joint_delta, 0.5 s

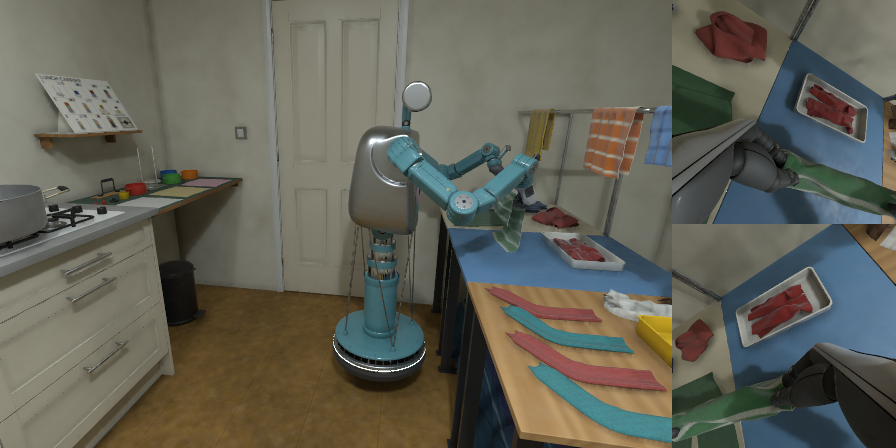R joints 55 34 -30 100 75 -89 103, 532 -119 997, -14 91 -39, 55 -26 -79, 0, tips 15 42 126, 20 53 126, 3 49 126. L joints 53 30 -26 99 71 -93 101, 533 112 996, -15 -91 -39, -56 -25 79, 0, tips 15 -38 126, 21 -51 126, 5 -50 125. Torso joints 279. Base. Camera 74 -1643 1322, -17 94 -29, 98 18 0

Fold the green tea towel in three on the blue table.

R516465480393477532429500t502524491i500483493m501493496 L516471480395476539433500t502476491i499515494m500506497
